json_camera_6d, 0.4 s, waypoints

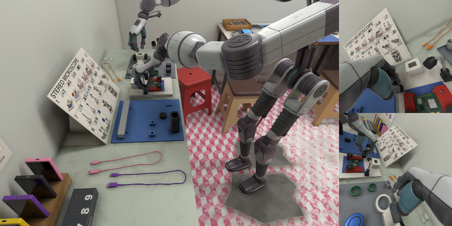R -194 -420 1306, 0 76 65, -66 49 -57, 30, tips 21 33 153, 34 83 155, 9 83 155. L -132 -149 1105, -4 79 61, 95 -16 27, 5, tips 21 -44 152, 34 -68 154, 9 -71 153. Base. Camera 1478, -1 -76 -65
{"right": {"position": [-0.194, -0.420, 1.306], "rotation": [0.753, 0.428, -0.499, -0.658, 0.492, -0.570], "gripper": 0.030, "thumb": [0.021, 0.033, 0.153], "index": [0.034, 0.083, 0.155], "middle": [0.009, 0.083, 0.155]}, "left": {"position": [-0.132, -0.149, 1.105], "rotation": [-0.311, -0.586, 0.749, 0.950, -0.159, 0.270], "gripper": 0.005, "thumb": [0.021, -0.044, 0.152], "index": [0.034, -0.068, 0.154], "middle": [0.009, -0.071, 0.153]}, "base": [0.000, 0.000, 0.000]}

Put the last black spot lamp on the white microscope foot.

{"right": {"position": [-0.195, -0.420, 1.306], "rotation": [0.753, 0.428, -0.500, -0.658, 0.492, -0.570], "gripper": 0.030, "thumb": [0.021, 0.033, 0.154], "index": [0.034, 0.083, 0.155], "middle": [0.009, 0.083, 0.155]}, "left": {"position": [-0.131, -0.146, 1.105], "rotation": [-0.311, -0.604, 0.734, 0.949, -0.149, 0.279], "gripper": 0.000, "thumb": [0.024, -0.067, 0.143], "index": [0.031, -0.056, 0.149], "middle": [0.009, -0.058, 0.147]}, "base": [0.000, 0.000, 0.000]}
